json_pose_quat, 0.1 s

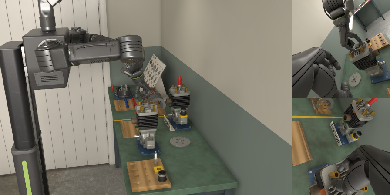R 453 34 245, -23 -14 -96, 82 50 -27, 10, tips 12 23 104, 13 56 105, 5 36 59, -8 34 52, -18 34 47. L 447 227 314, 12 -29 -95, -35 88 -31, 18, tips 14 -18 90, 14 -60 91, 5 -36 62, -8 -34 55, -18 -32 50. Base. Camera 230 -1392 776, 17 93 -34, 98 -18 -2
{"right": {"position": [0.453, 0.034, 0.245], "rotation": [0.068, -0.488, -0.862, 0.119], "gripper": 0.010, "thumb": [0.012, 0.023, 0.104], "index": [0.013, 0.056, 0.105], "middle": [0.005, 0.036, 0.059], "ring": [-0.008, 0.034, 0.052], "little": [-0.018, 0.034, 0.047]}, "left": {"position": [0.447, 0.227, 0.314], "rotation": [0.031, -0.186, 0.970, -0.154], "gripper": 0.018, "thumb": [0.014, -0.018, 0.090], "index": [0.014, -0.060, 0.091], "middle": [0.005, -0.036, 0.062], "ring": [-0.008, -0.034, 0.055], "little": [-0.018, -0.032, 0.050]}, "base": [0.000, 0.000, 0.000]}

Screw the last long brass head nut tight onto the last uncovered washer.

{"right": {"position": [0.452, 0.036, 0.246], "rotation": [0.032, -0.210, -0.969, 0.128], "gripper": 0.011, "index": [0.013, 0.055, 0.105], "middle": [0.005, 0.036, 0.061], "ring": [-0.009, 0.034, 0.053], "little": [-0.018, 0.034, 0.048]}, "left": {"position": [0.447, 0.228, 0.313], "middle": [0.005, -0.037, 0.062], "little": [-0.017, -0.033, 0.050]}}
